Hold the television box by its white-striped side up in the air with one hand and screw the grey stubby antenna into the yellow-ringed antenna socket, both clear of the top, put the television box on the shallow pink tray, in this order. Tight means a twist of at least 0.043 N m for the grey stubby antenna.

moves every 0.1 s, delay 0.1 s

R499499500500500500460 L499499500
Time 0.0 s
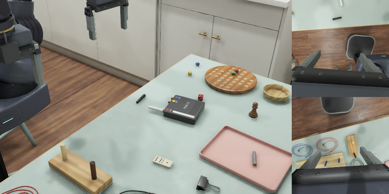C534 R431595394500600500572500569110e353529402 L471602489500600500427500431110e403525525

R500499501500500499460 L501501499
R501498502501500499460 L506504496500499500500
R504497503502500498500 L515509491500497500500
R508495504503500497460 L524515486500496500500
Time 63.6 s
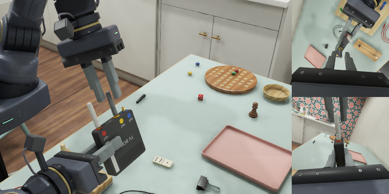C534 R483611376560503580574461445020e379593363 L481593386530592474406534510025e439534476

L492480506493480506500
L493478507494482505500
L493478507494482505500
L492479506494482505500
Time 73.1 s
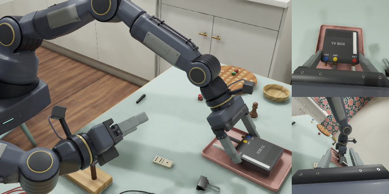C534 R496613394575502566542422454050e376589362 L564649408549578461437500422099e474574473

L498503501
L499502500
L499502500
L498502500
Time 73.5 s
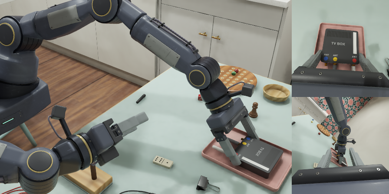C534 R496613394575502566542422454050e376589362 L564650409549578461437500422099e474575473

L498503500
L499499500
hold
hold
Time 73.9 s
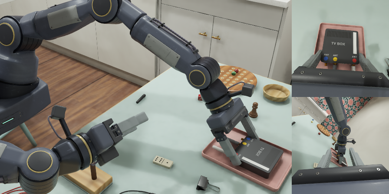C534 R496613394575502566542422454050e376589362 L564650409549578461437500422099e474575473

hold
hold
hold
L498499500500500500511
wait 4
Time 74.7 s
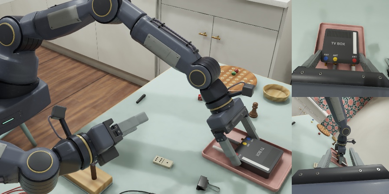C534 R496613394575502566542422454050e376589362 L564650409549578461437500422110e474575473

hold
L498496501
L496491503
L494483504
L491472506
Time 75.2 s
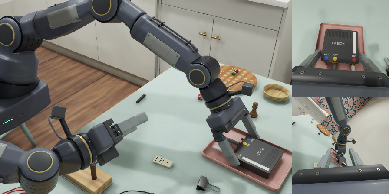C534 R496613394575502566542422454050e376589362 L563649409549578461437500422110e474574474

L489463507
L489458508
L490462507
L493472505
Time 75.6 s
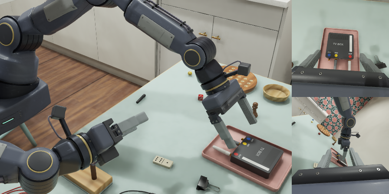C534 R496613394575502566542422454050e376589362 L560635412549577461437500422110e470563477

L495483503
hold
L498497500
hold
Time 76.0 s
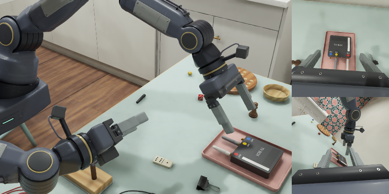C534 R496613394575502566542422454050e376589362 L558627413549578461437500422110e467558479

hold
hold
hold
hold
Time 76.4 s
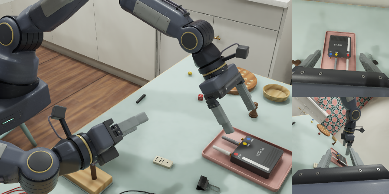C534 R496613394575502566542422454050e376589362 L558627413549578461437500422110e467558479

hold
hold
hold
